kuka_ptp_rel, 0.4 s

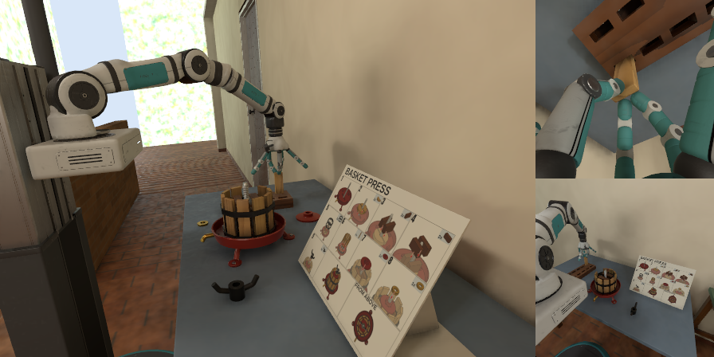R joints -33 72 48 0 60 -56, 665 389 140, 0 0 -100, 1 100 0, 14, tips 0 -14 147, 112 -36 130, 9 12 147, -9 12 147, -113 -37 129. Torso joints 785. Base. Camera 355 -943 470, 19 95 -26, 97 -21 -7

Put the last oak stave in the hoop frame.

PTP_REL {A1 0.07, A2 0.77, A3 -0.45, A4 0.00, A5 -0.33, A6 -0.07}
GRIP(0.0)
SET_thumb({thumb_x 0.0, thumb_y 10.4, thumb_z -5.8})
SET_index({index_x -4.5, index_y 1.5, index_z 4.1})
SET_middle({middle_x -4.6, middle_y -6.7, middle_z -4.8})
SET_ring({ring_x 4.6, ring_y -7.2, ring_z -4.8})
SET_little({little_x 4.5, little_y 1.4, little_z 3.3})
